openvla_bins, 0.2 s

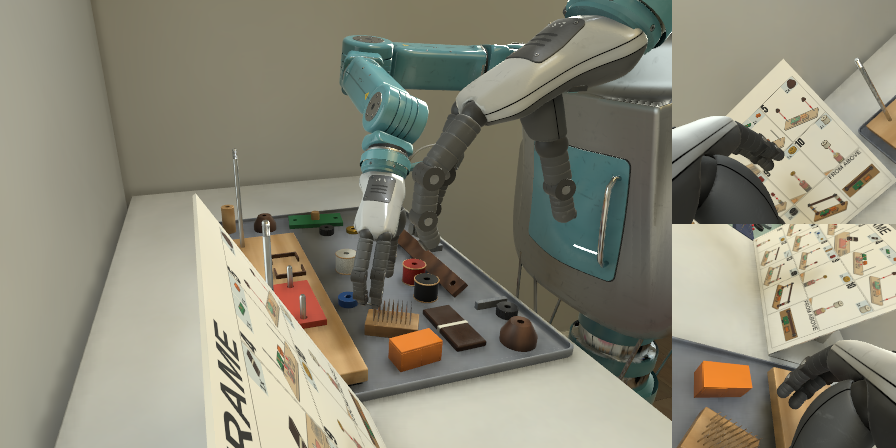R 57 74 629, 0 93 37, -34 35 -87, 64, tips 15 7 124, 21 87 126, 4 86 125. L 118 -6 359, 1 93 37, 96 -11 26, 96, tips 15 12 123, 21 -106 124, 4 -106 125. Base. Camera 384, -1 -93 -37

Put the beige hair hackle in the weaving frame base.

138 135 132 128 109 119 169 128 128 128 128 128 128 128 128 128 128 128 128 128 128 128 255 128 128 128 128 128 128 128 128 128 128 128 128
